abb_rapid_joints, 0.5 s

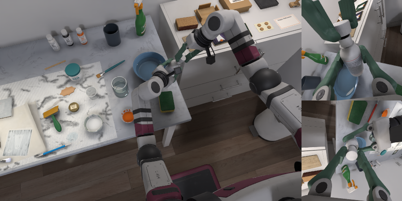R joints 69 11 46 -142 98 -157, 599 -26 209, 14 40 -90, 6 91 41, 28. L joints 36 4 67 -125 53 -75, 612 0 141, 60 -69 -41, -80 -49 -34, 39. Torso joints 701. Camera 169 231 868, 39 -11 -91, -28 -96 -1
T_ROB_R: MoveAbsJ [68.8,10.8,45.8,-142.4,97.7,-156.9], vmax, fine, tool0;
T_ROB_R: g_MoveTo 27.7;
T_ROB_L: MoveAbsJ [35.6,4.4,66.7,-125.2,52.7,-75.2], vmax, fine, tool0;
T_ROB_L: g_MoveTo 39.1;
Set_torso [701.3];

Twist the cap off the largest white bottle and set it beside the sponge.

T_ROB_R: MoveAbsJ [68.7,12.1,48.8,-141.1,100.5,-155.1], vmax, fine, tool0;
T_ROB_R: g_MoveTo 17.4;
T_ROB_L: MoveAbsJ [27.0,12.1,74.7,-108.6,57.3,-76.8], vmax, fine, tool0;
T_ROB_L: g_MoveTo 31.7;
